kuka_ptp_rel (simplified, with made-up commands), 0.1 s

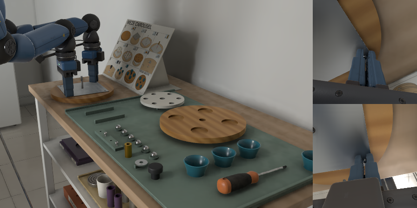R joints -51 14 82 0 -97 44, 356 131 35, 0 0 -100, 13 -99 0, 8. L joints 10 7 92 0 -99 -44, 475 282 35, 0 0 -100, 56 83 0, 8. Torso joints 818. Base. Camera 235 -1126 429, 32 88 -34, 94 -34 0

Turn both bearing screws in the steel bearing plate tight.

R: PTP_REL {A1 0.05, A2 0.12, A3 -0.17, A4 0.10, A5 -0.12, A6 11.51}
R: GRIP(0.0)
L: PTP_REL {A1 0.00, A2 0.03, A3 -0.04, A4 0.01, A5 -0.02, A6 -12.21}
L: GRIP(0.0)
